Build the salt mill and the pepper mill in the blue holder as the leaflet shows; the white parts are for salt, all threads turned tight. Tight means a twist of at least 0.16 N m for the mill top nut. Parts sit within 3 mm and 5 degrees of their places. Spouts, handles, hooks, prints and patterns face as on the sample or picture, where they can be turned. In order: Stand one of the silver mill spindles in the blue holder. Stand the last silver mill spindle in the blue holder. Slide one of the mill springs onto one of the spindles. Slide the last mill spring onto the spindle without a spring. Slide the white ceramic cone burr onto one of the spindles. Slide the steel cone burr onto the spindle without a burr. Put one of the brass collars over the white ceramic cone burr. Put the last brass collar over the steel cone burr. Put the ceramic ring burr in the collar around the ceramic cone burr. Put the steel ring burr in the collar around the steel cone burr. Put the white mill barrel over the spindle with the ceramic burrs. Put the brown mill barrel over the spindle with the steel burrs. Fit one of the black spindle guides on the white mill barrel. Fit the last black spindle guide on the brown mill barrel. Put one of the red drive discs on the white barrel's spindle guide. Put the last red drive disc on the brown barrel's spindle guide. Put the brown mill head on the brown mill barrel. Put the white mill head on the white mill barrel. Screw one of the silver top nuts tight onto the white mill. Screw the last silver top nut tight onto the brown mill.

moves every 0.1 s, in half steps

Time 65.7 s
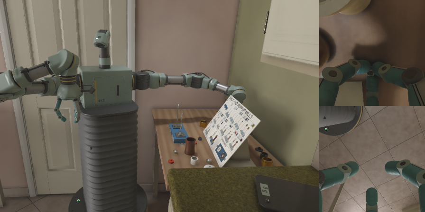C519 R414597473500600501483500402043t500470646i526515646m474515647e350565458 L626652581500600500586500551006t500509646i511495647m488494647e565582616

L498480501i488505494m512506494
L495462503
L486440512
L474420525
L453408542
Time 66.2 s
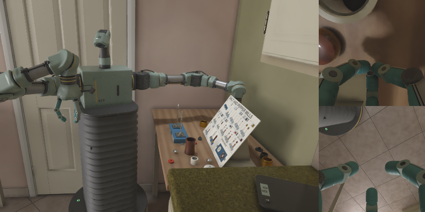C519 R414598473500600501483501402043t500470646i526515646m474515647e350565458 L624643583500600500586500551006t500508646i510495647m488494647e564581619

L432406556
L414410561
L399416557
L388422545
L380428526
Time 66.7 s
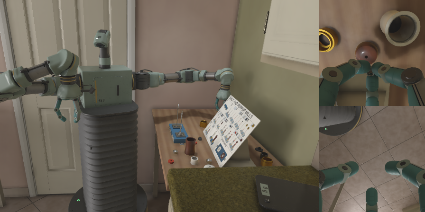C519 R414597473500600500483500402043t500470646i526515646m474515647e350565458 L606626594501600500586499551006t500508646i510495647m488494647e555580639

L374434504
L373440480
L376448456501502502500e485482517
L381454439
L387460422t500494497i488504494m513506493
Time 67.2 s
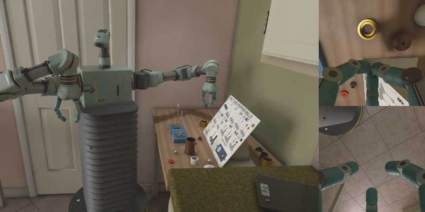C519 R414597473500600501483500402043t500470646i526515646m474515647e350565458 L582615588501600500587499550006t500508646i510495647m488494647e549578647

L393464411499502503500
L397466403
L404468398499502503500
L406470394
L410472392
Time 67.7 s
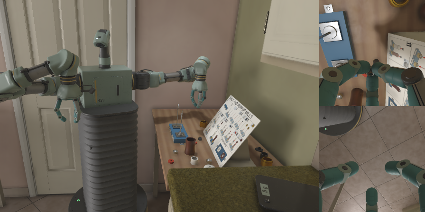C519 R414598473500600501483500402043t500470646i526515646m474515647e350565458 L562609567500600500587500549006t500508646i510495647m488494647e558577634

L411472391
L413472390500502500500
L415472389
L415472389e531478350
L415474389498502501500e520472351
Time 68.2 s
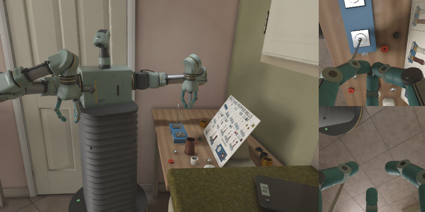C519 R414598473500600500483500402043t500470646i526515646m474515647e350565458 L545604544500600501587499548006t500508646i510495647m488494647e567575606

L414472392e508466352
L412472393e498464351
L409472395500502500500e488462351
L407474396
L407474399
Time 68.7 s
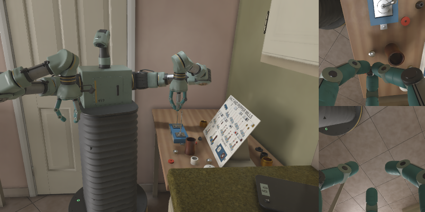C519 R414598473500600500483500402043t500470646i526515646m474515647e350565458 L527599522501600501588499547006t500508646i510495647m488494647e567568576

L406476404498502501500
L412478417e457472384
L427486439
L446490460
hold
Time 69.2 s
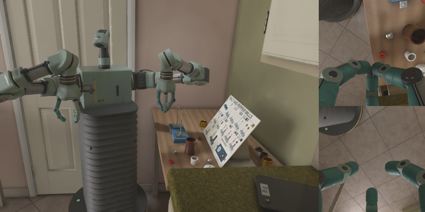C519 R413598472500600501483501402043t500470646i526515646m474515647e350565458 L512596508500600500588500547006t500509646i510495646m488494647e560563553

hold
L497498499
hold
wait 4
L501500504
hold
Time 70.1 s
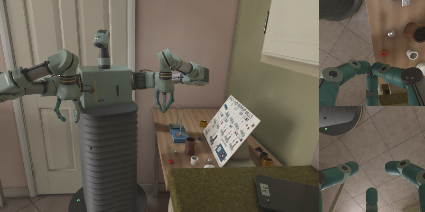C519 R413598472500600501483501402043t500470646i526515646m474515647e350565458 L511596507500600500588500547006t500509646i510495646m488494647e559563552

hold
hold
hold
B500499502
B501497507
B502495514
